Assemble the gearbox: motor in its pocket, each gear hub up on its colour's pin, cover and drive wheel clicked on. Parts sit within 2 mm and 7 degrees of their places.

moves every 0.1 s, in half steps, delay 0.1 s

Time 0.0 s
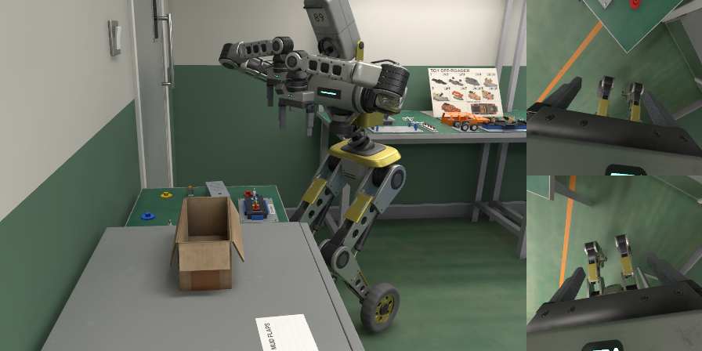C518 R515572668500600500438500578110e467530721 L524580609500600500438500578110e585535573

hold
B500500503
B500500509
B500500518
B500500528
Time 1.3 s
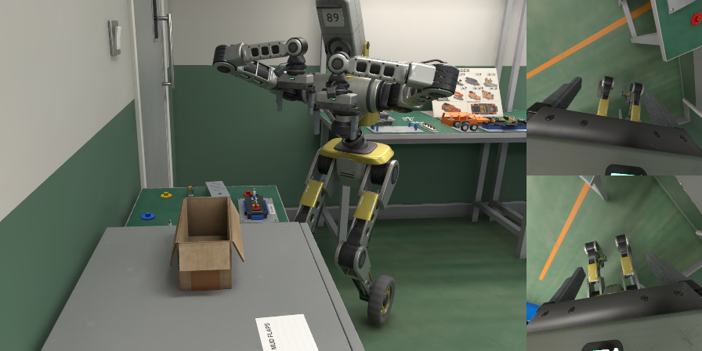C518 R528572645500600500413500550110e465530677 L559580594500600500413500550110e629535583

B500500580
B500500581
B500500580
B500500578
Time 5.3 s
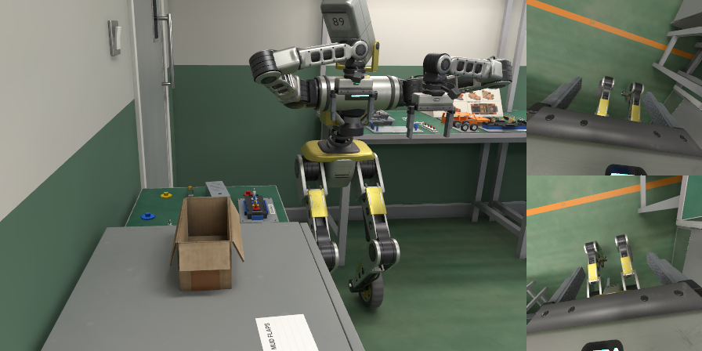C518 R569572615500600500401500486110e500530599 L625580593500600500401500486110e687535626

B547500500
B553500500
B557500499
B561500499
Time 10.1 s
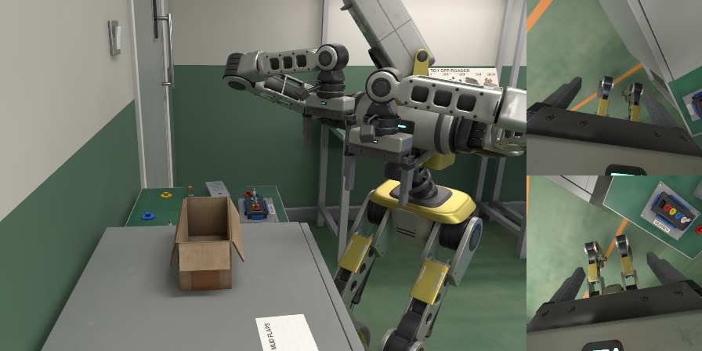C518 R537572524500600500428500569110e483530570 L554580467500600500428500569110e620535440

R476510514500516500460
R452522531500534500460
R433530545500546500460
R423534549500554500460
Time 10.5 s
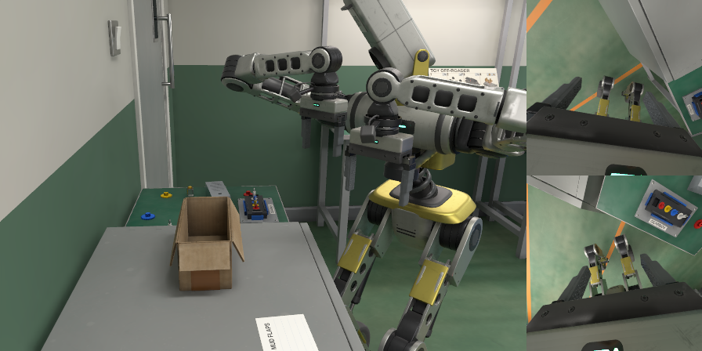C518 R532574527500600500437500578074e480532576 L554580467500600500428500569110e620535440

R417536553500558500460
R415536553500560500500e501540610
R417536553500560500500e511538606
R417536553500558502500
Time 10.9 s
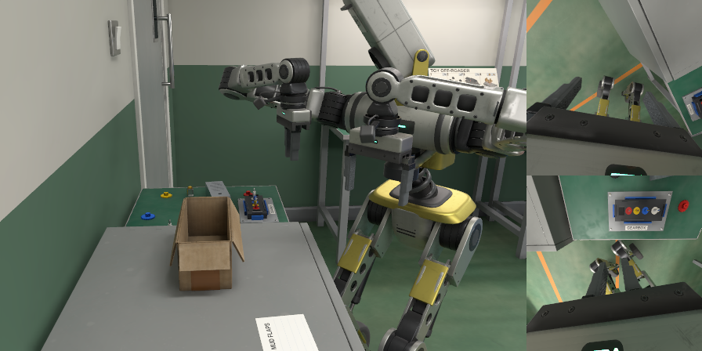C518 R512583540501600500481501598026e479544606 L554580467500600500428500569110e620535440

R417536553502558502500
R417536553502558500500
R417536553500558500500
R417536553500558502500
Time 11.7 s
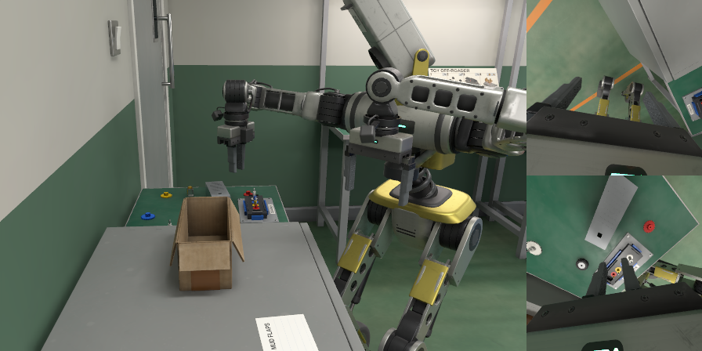C518 R478598562500600500560500580026e490556632 L554580467500600500428500569110e620535440

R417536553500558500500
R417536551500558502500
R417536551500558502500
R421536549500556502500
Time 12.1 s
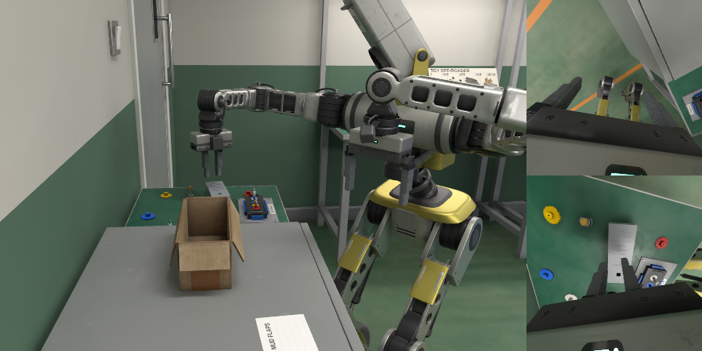C518 R457607575500600500591500540026e494558637 L554580467500600500428500569110e620535440

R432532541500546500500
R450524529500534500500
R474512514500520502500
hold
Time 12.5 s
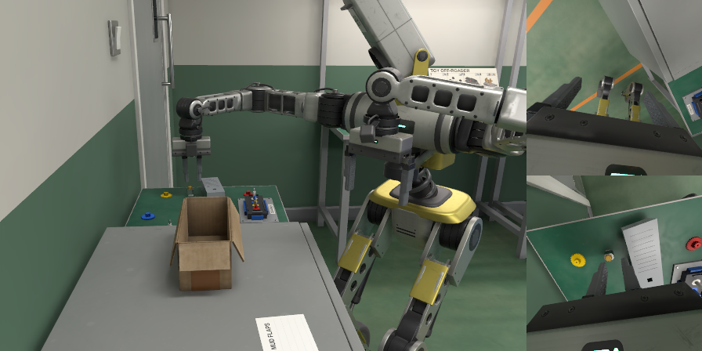C518 R444613584501600500600499510026e493558636 L554580467500600500428500569110e620535440

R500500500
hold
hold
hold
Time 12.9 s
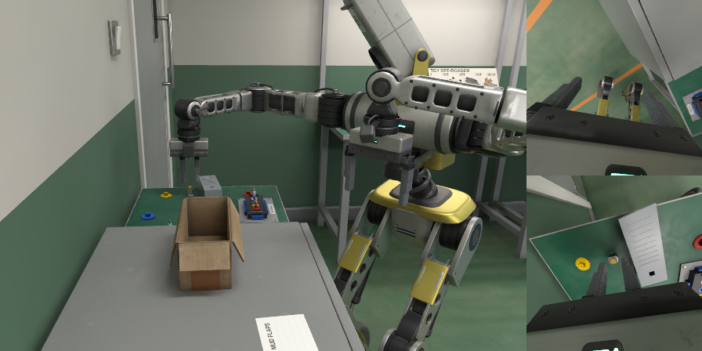C518 R444613584500600500600500509026e494558636 L554580467500600500428500569110e620535440

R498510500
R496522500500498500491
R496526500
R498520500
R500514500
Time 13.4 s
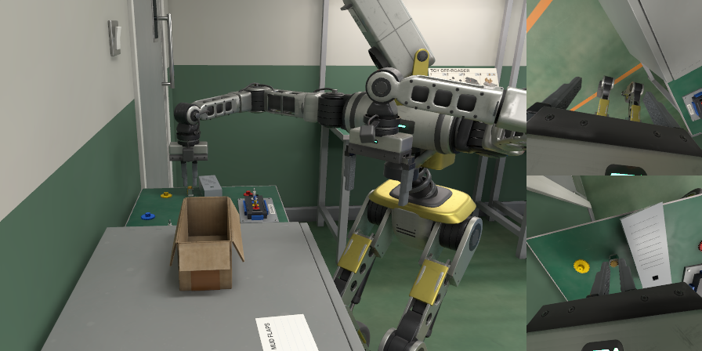C518 R443618584500600500600500510017e493558636 L554580467500600500428500569110e620535440

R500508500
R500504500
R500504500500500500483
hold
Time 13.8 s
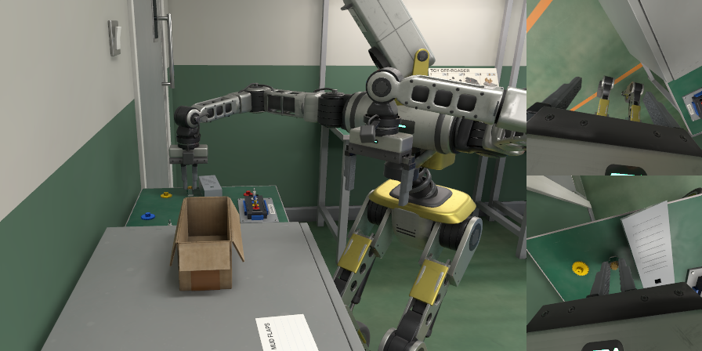C518 R443619584500600500600500510016e493558636 L554580467500600500428500569110e620535440

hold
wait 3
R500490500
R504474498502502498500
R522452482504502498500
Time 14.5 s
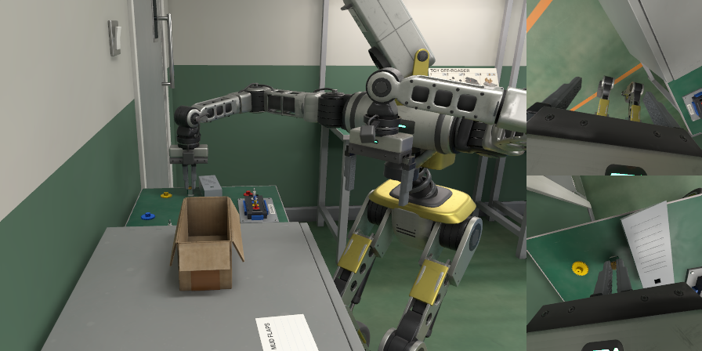C518 R443618584500600500600500510009e493558636 L554580467500600500428500569110e620535440

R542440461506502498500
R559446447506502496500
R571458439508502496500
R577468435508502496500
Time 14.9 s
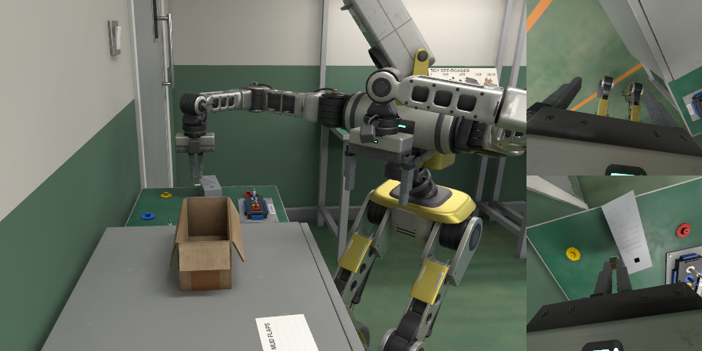C518 R453606575502600504600498508009e490557632 L554580467500600500428500569110e620535440

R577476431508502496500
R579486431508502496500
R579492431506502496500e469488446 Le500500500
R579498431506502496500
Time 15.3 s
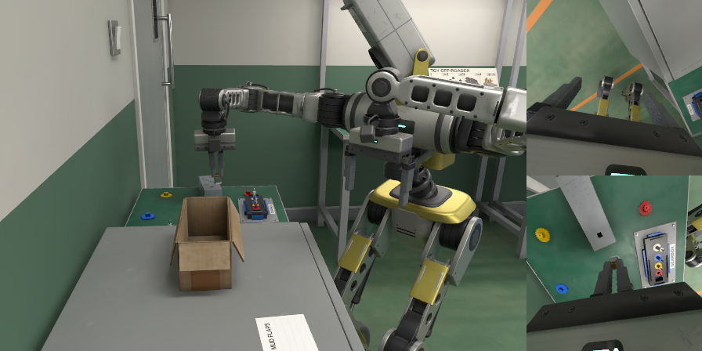C518 R468602562504599510600496506009e486556625 L554580467500600500428500569110e620535440

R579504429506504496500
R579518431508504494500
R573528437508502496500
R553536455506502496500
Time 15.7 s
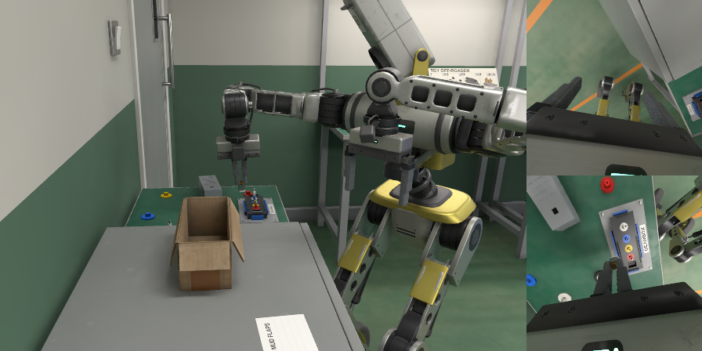C518 R488604545507598516600492504009e477555606 L554580467500600500428500569110e620535440

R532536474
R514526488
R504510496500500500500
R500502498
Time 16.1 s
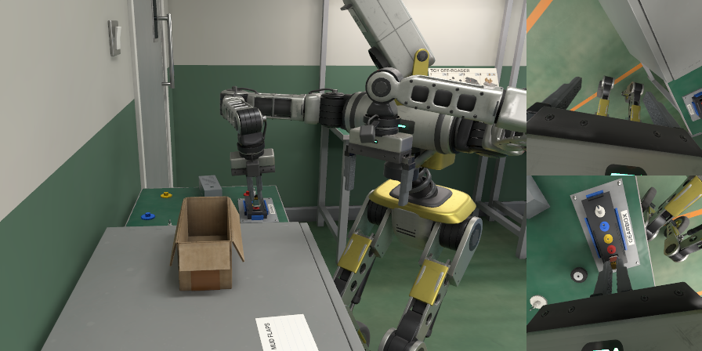C518 R494610540509598518600491503009e476557601 L554580467500600500428500569110e620535440

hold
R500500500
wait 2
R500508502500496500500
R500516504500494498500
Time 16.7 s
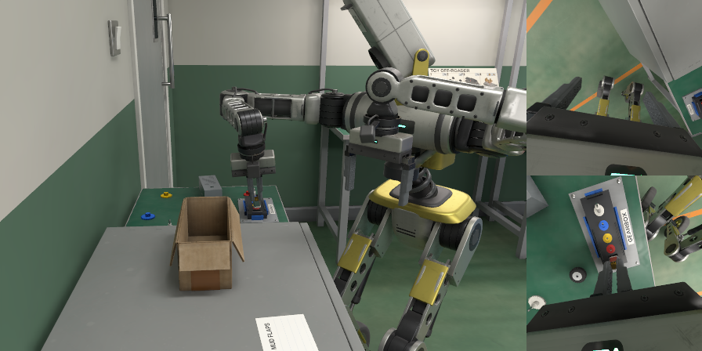C518 R494610540509598518600491503009e476557600 L554580467500600500428500569110e620535440

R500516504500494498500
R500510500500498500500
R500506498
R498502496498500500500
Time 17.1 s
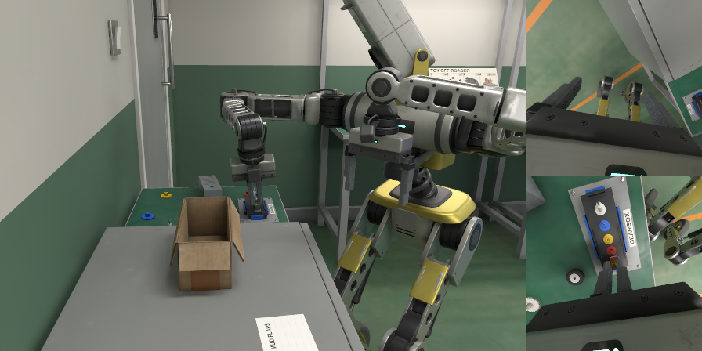C518 R494613540509598519599490506009e476558601 L554580467500600500428500569110e620535440

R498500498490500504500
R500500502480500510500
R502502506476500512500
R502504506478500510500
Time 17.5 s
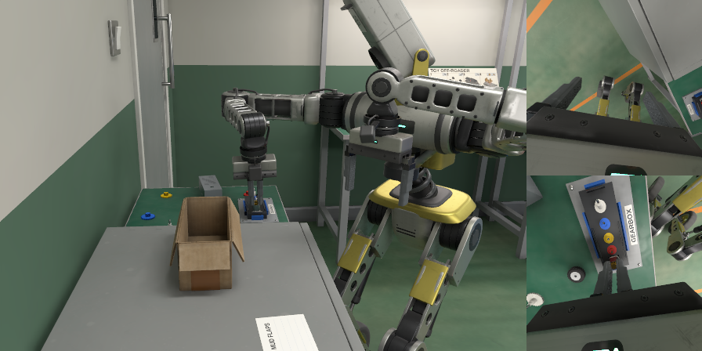C518 R494613540504600509600496507009e477558605 L554580467500600500428500569110e620535440

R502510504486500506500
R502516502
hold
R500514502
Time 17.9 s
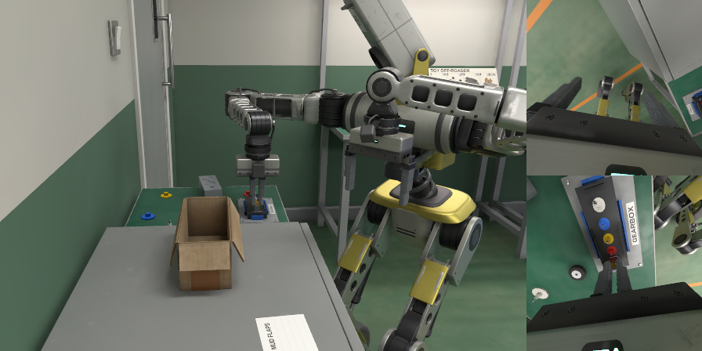C518 R494614541499600500600501507009e479559611 L554580467500600500428500569110e620535440

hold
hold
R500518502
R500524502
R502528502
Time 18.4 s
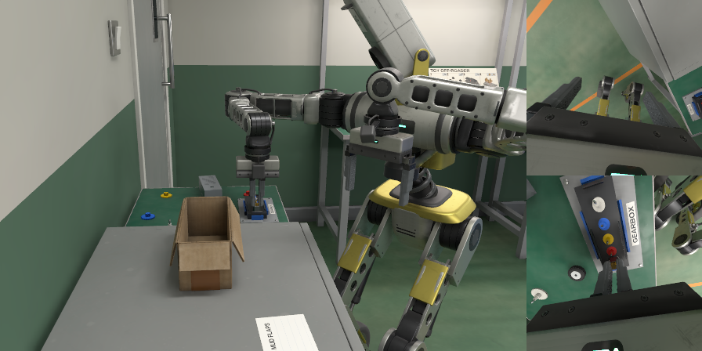C518 R494616541499600500600501507009e479559611 L554580467500600500428500569110e620535440

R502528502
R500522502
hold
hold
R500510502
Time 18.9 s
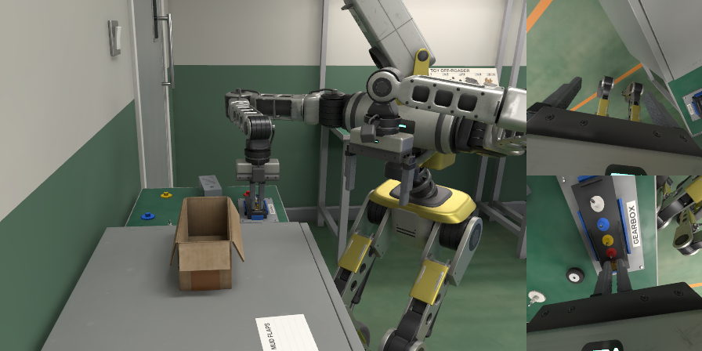C518 R494617541499600500600501507009e479560611 L554580467500600500428500569110e620535440

R500502502
R500500502
R500500502502500500510
Re498492498
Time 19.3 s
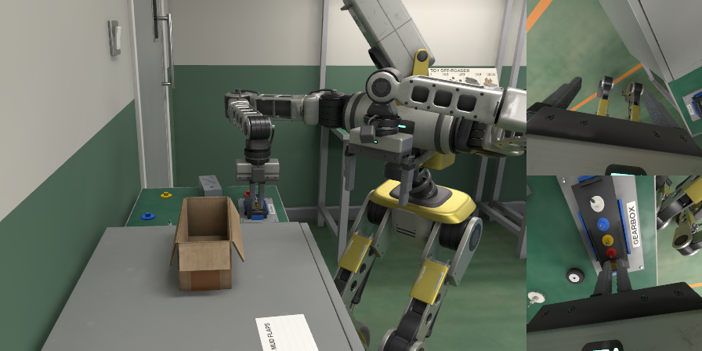C518 R494617541500600500600500507010e479560611 L554580467500600500428500569110e620535440

hold
hold
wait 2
R500484500
R500468506
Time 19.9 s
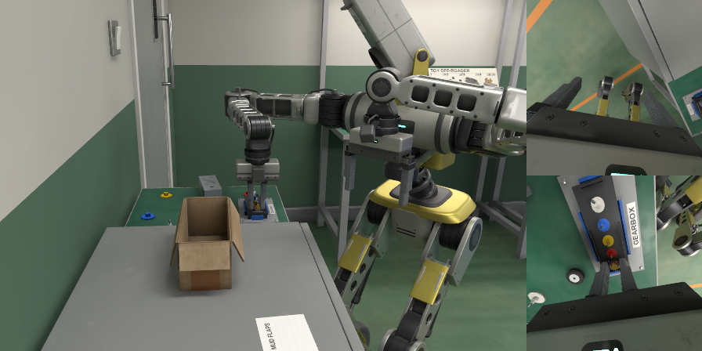C518 R494617541500600501600500507019e479559611 L554580467500600500428500569110e620535440

R494462534
R489466566
R487474588
R485486596500498498500
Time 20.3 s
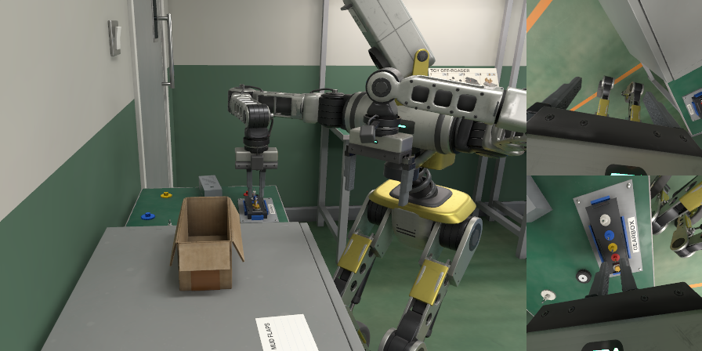C518 R493610548500600500600500507019e482557619 L554580467500600500428500569110e620535440

R485498600
R485508600
R485522596500498500500
R485536588e587506567 Le500500500
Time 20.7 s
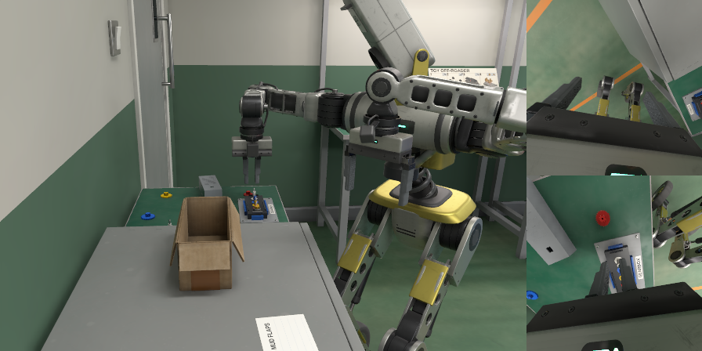C518 R490608570500600500600500508019e498558641 L554580467500600500428500569110e620535440

R489540566e567506543
R493538542
R496524522
hold
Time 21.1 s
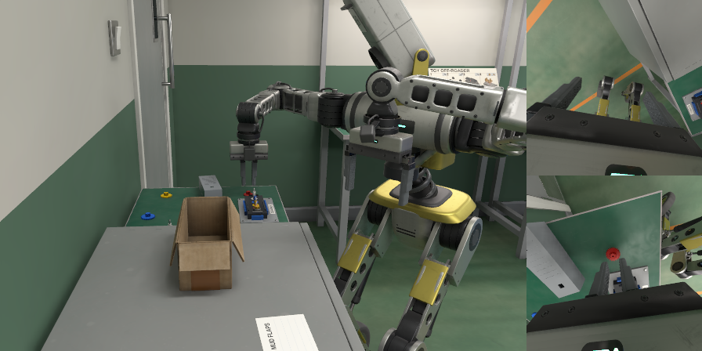C518 R488616585500600500600500509019e513558652 L554580467500600500428500569110e620535440

R500502500
hold
hold
hold
R500512498
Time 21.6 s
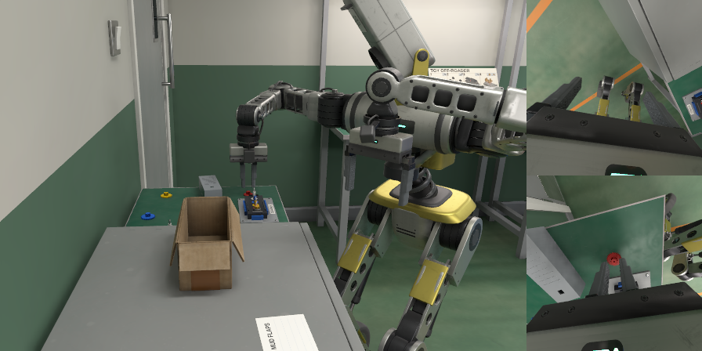C518 R487618586500600500600500509019e514558652 L554580467500600500428500569110e620535440

R500524500
R500526500
R500522500
R500514500
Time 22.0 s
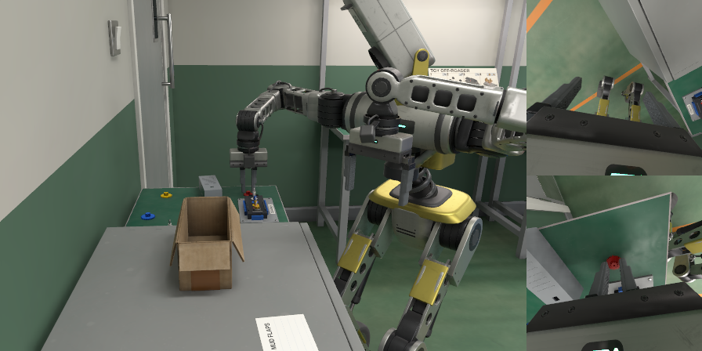C518 R487622585500600500600500509019e513558652 L554580467500600500428500569110e620535440

R500506500
R500502500
hold
R500500500500500500481
hold
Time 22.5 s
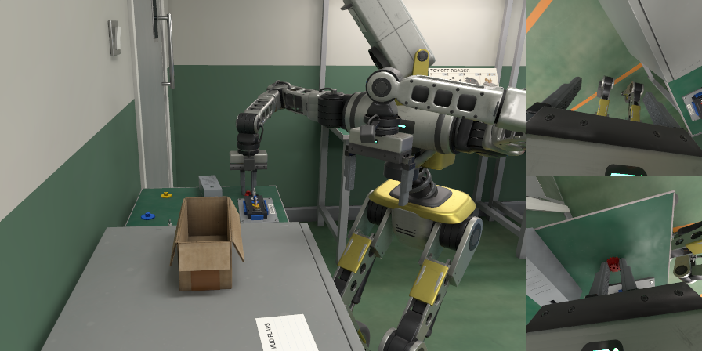C518 R487623585500600500600500509011e513558652 L554580467500600500428500569110e620535440

hold
hold
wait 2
R502474488
R506446472
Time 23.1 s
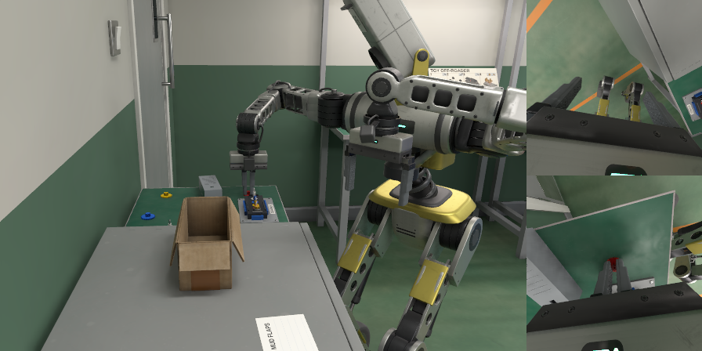C518 R488623585500600500600500509009e512558652 L554580467500600500428500569110e620535440

R509432450
R511434428
R513446412
R517464402
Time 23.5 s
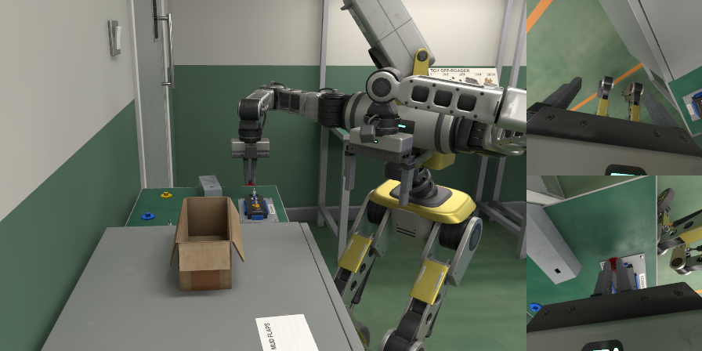C518 R490609572500600500600500509009e498558641 L554580467500600500428500569110e620535440

R517486398
R517504400
R513520420e451494417 Le500500500
R509528446
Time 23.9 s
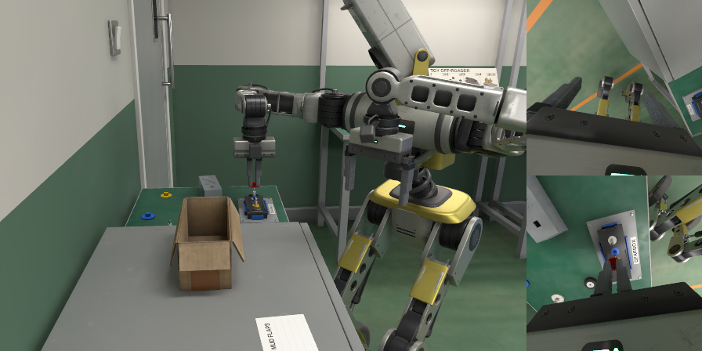C518 R493606553500600501600500509009e485557624 L554580467500600500428500569110e620535440

R504520472
hold
R500502500
hold
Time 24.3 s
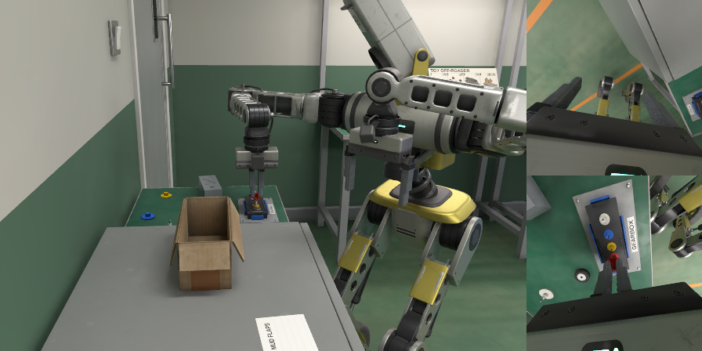C518 R494610546500600500600500509009e481557617 L554580467500600500428500569110e620535440

hold
hold
R500508500
R500516500
R500518502
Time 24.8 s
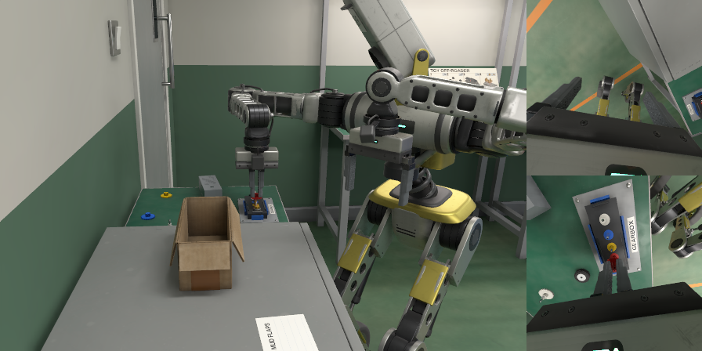C518 R494611546500600500600500509009e481557617 L554580467500600500428500569110e620535440

R500516500
R500516500
R500516500
hold
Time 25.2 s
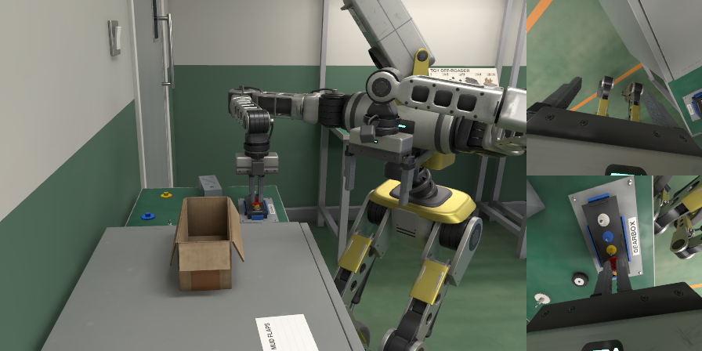C518 R494615546500600500600500509009e481558617 L554580467500600500428500569110e620535440

R500502500
hold
hold
R500500500500500500512
hold
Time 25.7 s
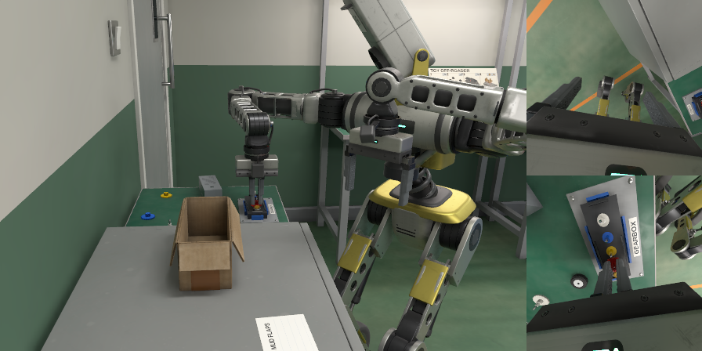C518 R494616546500600500600500509018e481558617 L554580467500600500428500569110e620535440

hold
hold
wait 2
R500478500
R494458504
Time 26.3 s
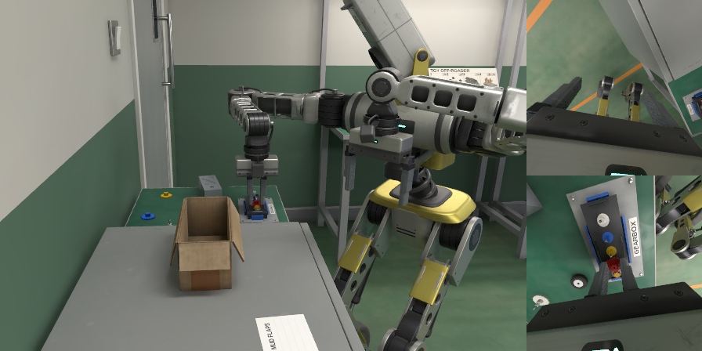C518 R494614546500600500600500509021e481558617 L554580467500600500428500569110e620535440

R464460518
R430472535
R411484547
R405494549
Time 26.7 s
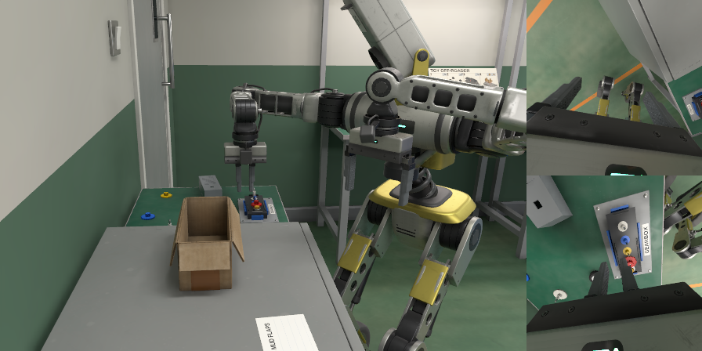C518 R481607552500600500600500509021e485557624 L554580467500600500428500569110e620535440

R401502551
R401506551
R401510551
R403514551
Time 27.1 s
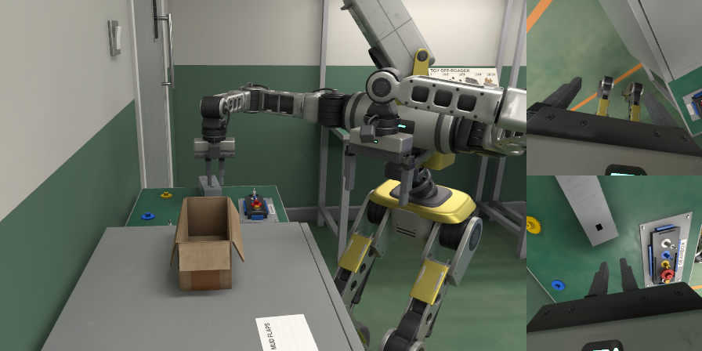C518 R462608562501600500600499509021e488557629 L554580467500600500428500569110e620535440

R403518549
R403518549
R403522549
R407526545
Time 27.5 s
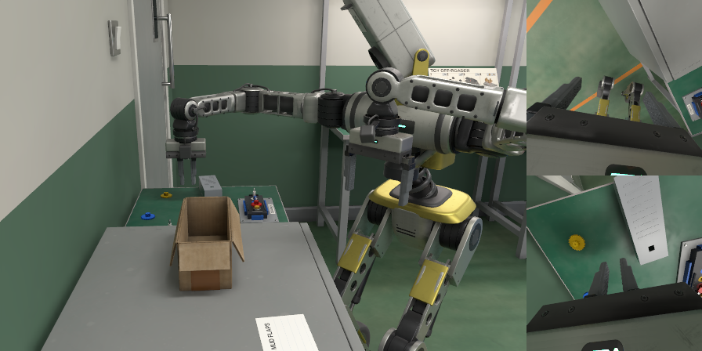C518 R441612574501600500600499509021e488558629 L554580467500600500428500569110e620535440

R424528537
R444524525e486498478
R470514512
hold
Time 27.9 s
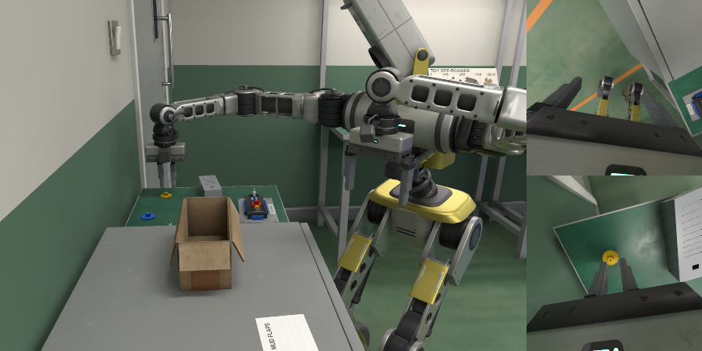C518 R426617581501600500600499509021e485559624 L554580467500600500428500569110e620535440

R500502498
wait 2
R500500500
R500502500
R498512500
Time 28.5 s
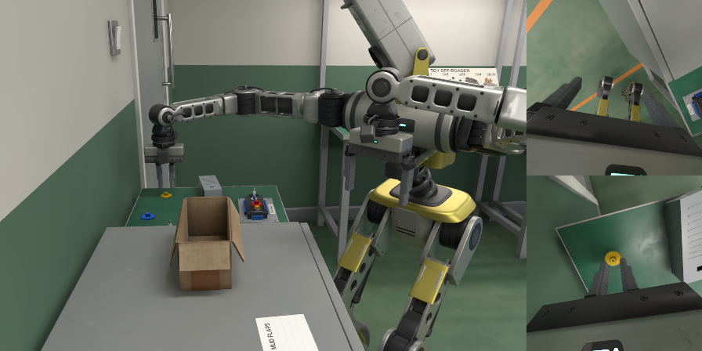C518 R426617581500600500600500509021e484558623 L554580467500600500428500569110e620535440

R496524500
R496528500
R498522500
R500512500500500502500
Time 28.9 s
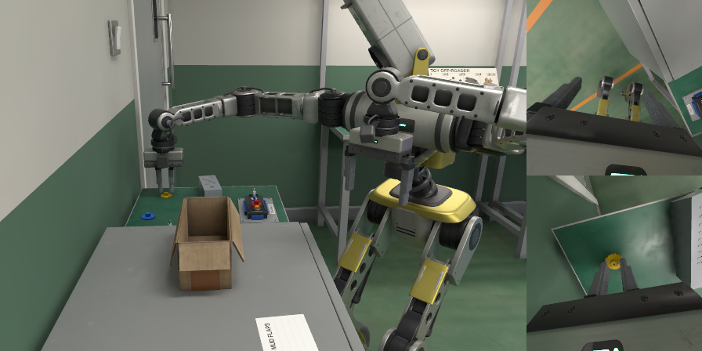C518 R425622581500600500600500509021e484559622 L554580467500600500428500569110e620535440

R500506500
R500504502
hold
hold
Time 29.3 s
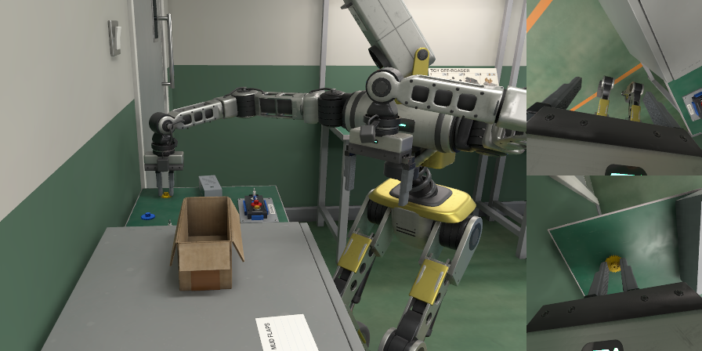C518 R425623581499600500600501509021e484560622 L554580467500600500428500569110e620535440

R500500500502500500479
hold
hold
hold
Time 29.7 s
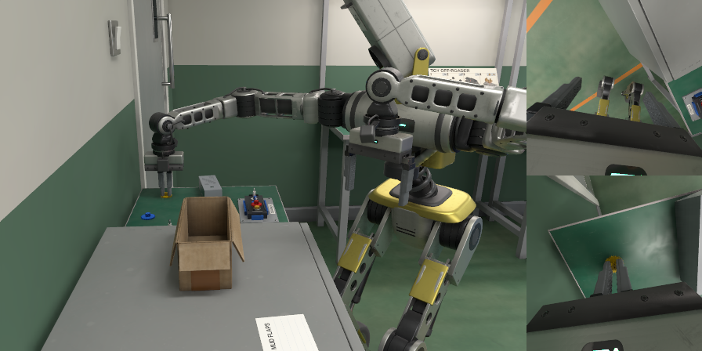C518 R425623581500600501600500509009e484560622 L554580467500600500428500569110e620535440

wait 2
R516478494
R534458486
R558452475
R576460467
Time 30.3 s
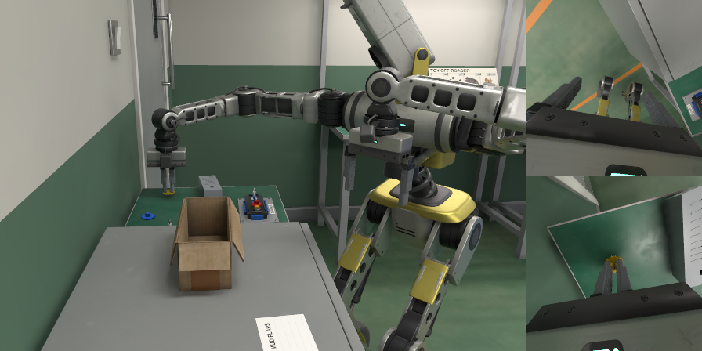C518 R430618579499600501600501509009e486558626 L554580467500600500428500569110e620535440

R586466463
R590472461
R592476459
R594480459
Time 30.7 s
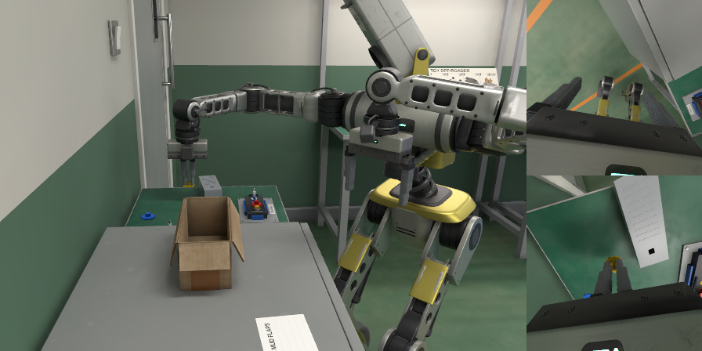C518 R449610571499600501600501509009e489557631 L554580467500600500428500569110e620535440

R594484461
R594488461
R594492459
R594494459
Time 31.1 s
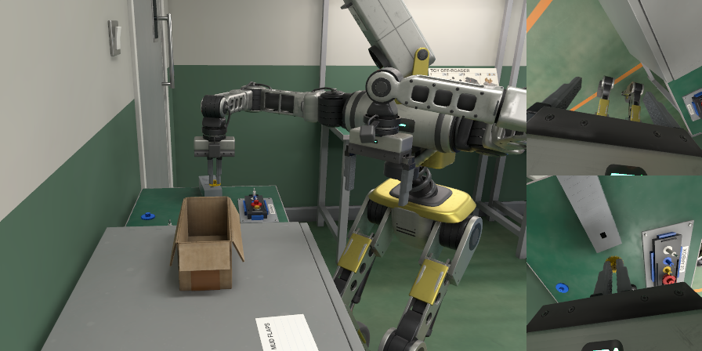C518 R467607563499600501600501509009e490557631 L554580467500600500428500569110e620535440

R594498459
R590502461e480496470 Le500500502
R572510469
R550516477498500498500
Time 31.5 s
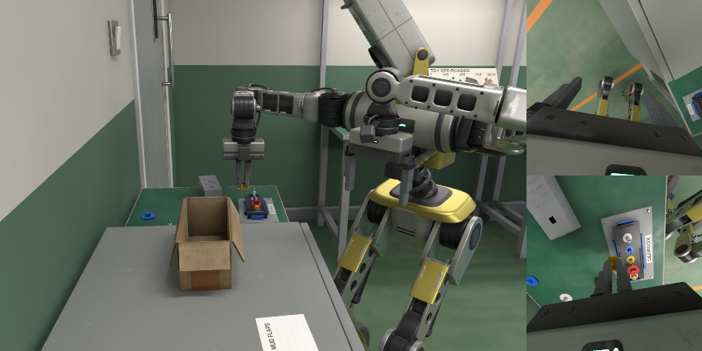C518 R487607554499600501600501509009e486557626 L554580467500600500428500569110e620535440

R526514488
hold
hold
hold
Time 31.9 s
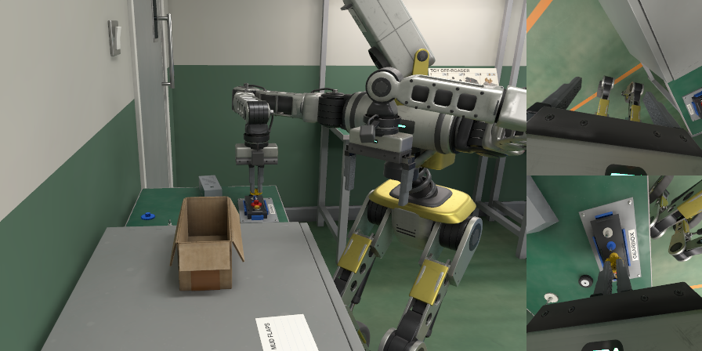C518 R494609551500600500600500509009e484557623 L554580467500600500428500569110e620535440

R500508500
R500516502
R500520502
R498518500
R498516498
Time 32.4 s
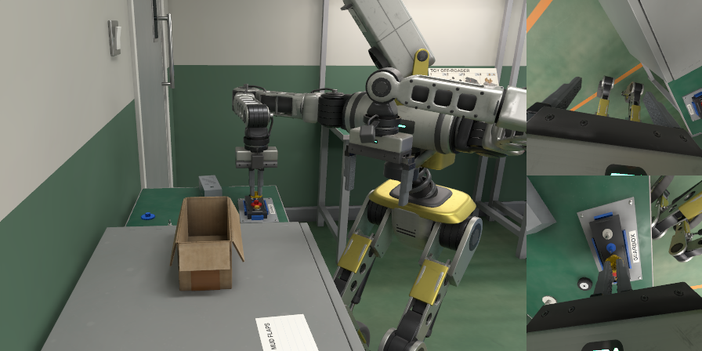C518 R494612552500600500600500509009e484558623 L554580467500600500428500569110e620535440

R498522500
hold
hold
R500510500
